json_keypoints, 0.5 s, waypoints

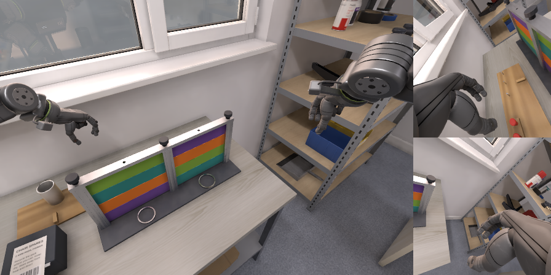R 520 -276 370, 0 1 -100, 97 -24 0, 40, tips 12 13 104, 20 66 106, 5 66 106, -8 34 55, -18 33 50. L 617 367 250, 0 1 -100, -83 56 0, 40, tips 13 -13 104, 20 -66 106, 5 -66 105, -8 -34 55, -18 -33 50. Base. Head -1 41. Camera 138 -1 666, 75 -1 -66, -2 -100 0
{"right": {"points": [520.7, -276.5, 490.4, 491.1, -268.3, 370.6, 549.6, -283.0, 370.3], "thumb": [12.4, 12.8, 104.3], "index": [20.2, 65.8, 105.7], "middle": [5.2, 65.8, 105.5], "ring": [-8.4, 34.1, 55.4], "little": [-17.6, 33.1, 50.2]}, "left": {"points": [616.6, 366.6, 370.5, 592.1, 384.5, 250.5, 642.0, 350.4, 250.5], "thumb": [13.1, -12.6, 104.2], "index": [20.1, -65.6, 105.5], "middle": [5.0, -65.6, 105.3], "ring": [-8.4, -34.2, 55.1], "little": [-18.1, -32.9, 50.3]}, "base": [0.0, 0.0, 0.000], "head": [-0.018, 0.722]}

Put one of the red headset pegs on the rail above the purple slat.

{"right": {"points": [520.4, -276.1, 490.6, 490.4, -268.0, 370.8, 549.6, -282.8, 370.5], "thumb": [12.5, 13.0, 105.1], "index": [20.1, 66.3, 105.6], "middle": [5.2, 65.9, 105.5], "little": [-17.4, 33.1, 50.3]}, "left": {"points": [616.2, 366.9, 370.6, 591.9, 384.7, 250.6, 641.7, 350.7, 250.6], "thumb": [13.8, -12.3, 104.2], "index": [20.1, -65.4, 105.5], "middle": [5.0, -66.1, 105.3], "ring": [-8.4, -34.4, 55.0], "little": [-18.0, -32.9, 50.4]}, "base": [-2.8, 5.7, -0.052]}
